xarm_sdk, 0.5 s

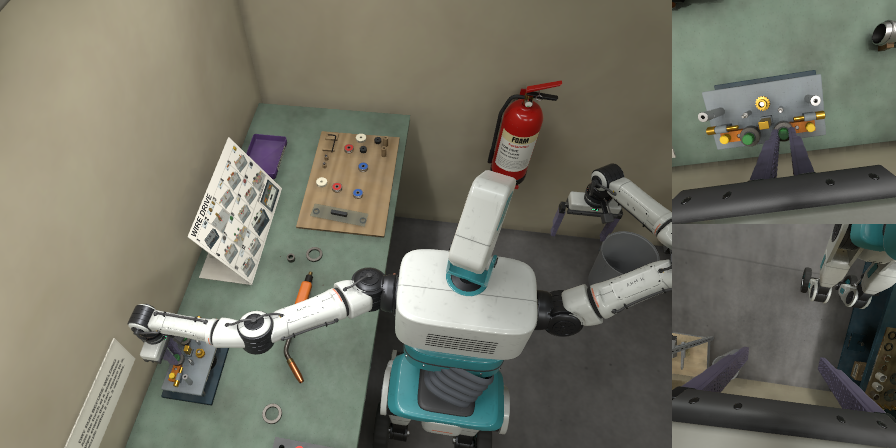R 382 -337 217, 0 0 -100, 0 100 0, 128. L -131 795 110, 0 0 -100, -100 -1 0, 18. Base. Camera -615 114 1600, 56 16 -82, 18 -98 -7
right.set_servo_cartesian([382.0, -337.3, 217.3, 179.9, 0.0, 180.0])
right.set_gripper_position(850)
left.set_servo_cartesian([-130.7, 794.9, 110.4, 180.0, 0.3, -89.6])
left.set_gripper_position(119)
base.move(0.0, 0.0, 0.0)

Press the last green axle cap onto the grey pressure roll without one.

right.set_servo_cartesian([381.8, -335.6, 218.7, 180.0, 0.0, 180.0])
left.set_servo_cartesian([-129.9, 796.0, 111.5, 180.2, -0.1, -89.7])
left.set_gripper_position(0)
base.move(0.2, 0.0, 0.0)
